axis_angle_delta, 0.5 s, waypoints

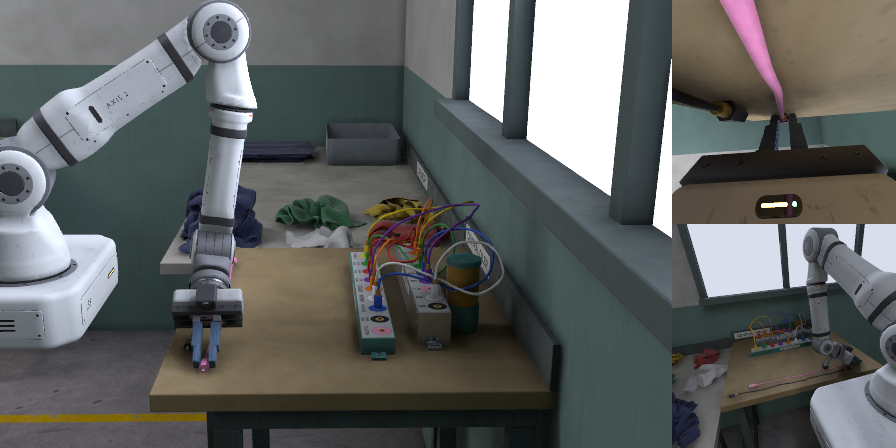R 368 -128 875, 2 -85 -53, 100 2 0, 13. Camera 532 -1305 1420, 3 96 -27, 100 -3 0

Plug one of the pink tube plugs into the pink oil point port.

position: 2.4 -0.3 2.9; rotation: 0.27 0.17 -0.95 8.6; gripper: 0.0
